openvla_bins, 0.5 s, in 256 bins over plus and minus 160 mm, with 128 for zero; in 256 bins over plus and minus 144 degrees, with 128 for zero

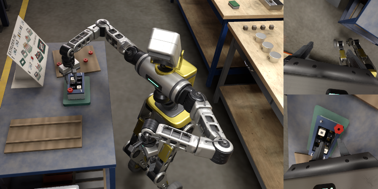R -412 -85 1733, -5 71 71, -73 46 -51, 42. L 20 284 1330, -6 71 70, -38 -67 64, 110. Base. Camera 1320, 6 -71 -71

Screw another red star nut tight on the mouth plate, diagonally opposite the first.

138 55 208 130 99 99 97 128 128 128 128 128 128 254 128 128 128
